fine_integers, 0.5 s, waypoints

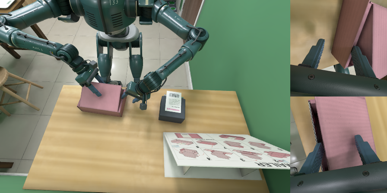R 453 0 102, 29 47 -83, 96 -11 27, 61. L 479 137 61, -4 -54 -84, -9 -84 54, 54. Base. Camera 793 225 670, -48 -1 -88, -3 100 1
45267,15,10242,-20784,-19953,-8383,6131,47898,13730,6070,25698,-1379,-184,5378,0,0,0

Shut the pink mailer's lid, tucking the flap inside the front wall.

43881,254,8199,-20713,-19244,-6959,8628,47844,13803,4325,26172,-1310,-251,5026,7,0,0
